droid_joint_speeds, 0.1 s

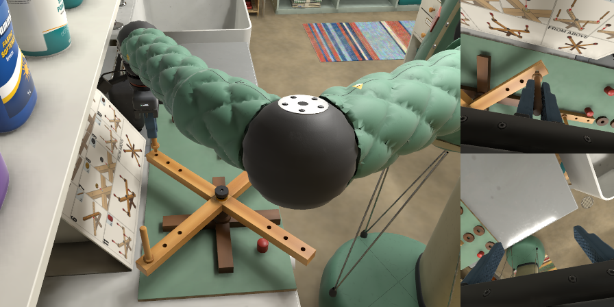R joints 110 59 -106 109 -80 88 -131, 733 -333 270, 0 0 -100, 0 -100 0, 110. L joints 105 55 -112 109 95 -78 69, 746 312 169, 0 0 -100, 31 -95 0, 11. Torso joints 703. Camera 399 1017 769, 17 -73 -66, -97 -24 1

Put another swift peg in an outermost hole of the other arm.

[0.00, 0.00, 0.00, 0.00, 0.00, 0.00, 0.00, 0.00, -0.03, -0.01, -0.01, 0.00, -0.03, 0.03, 0.01, 1.00, -0.001]
